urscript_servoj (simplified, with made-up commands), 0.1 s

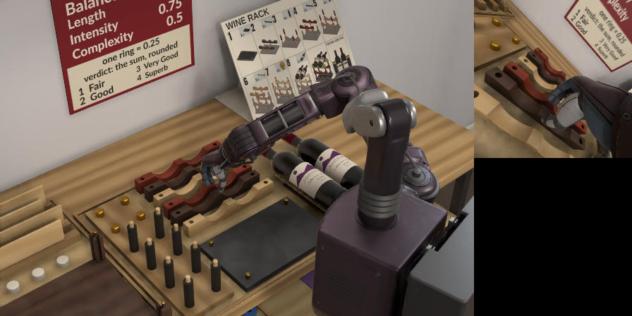R joints 101 46 -124 98 -128 52 -95, 573 -217 73, 0 0 -100, 98 -21 0, 27, tips 12 20 105, 20 59 105, 5 60 105, -8 34 56, -18 33 50. Torso joints 681. Base. Camera -326 833 1209, 49 -62 -61, -79 -62 -1
servoj([1.7584, 0.7964, -2.1668, 1.7162, -2.2357, 0.9064, -1.6559])
rq_move(169)
set_thumb([0.012, 0.020, 0.105])
set_index([0.020, 0.059, 0.105])
set_middle([0.005, 0.060, 0.105])
set_ring([-0.008, 0.034, 0.056])
set_little([-0.018, 0.033, 0.050])
set_torso([0.681])
set_base([0.000, 0.000, 0.0000])

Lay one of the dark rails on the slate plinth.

servoj([1.7461, 0.7946, -2.1663, 1.7068, -2.2476, 0.8991, -1.6502])
rq_move(166)
set_thumb([0.012, 0.019, 0.105])
set_index([0.020, 0.060, 0.105])
set_base([0.000, 0.000, 0.0001])
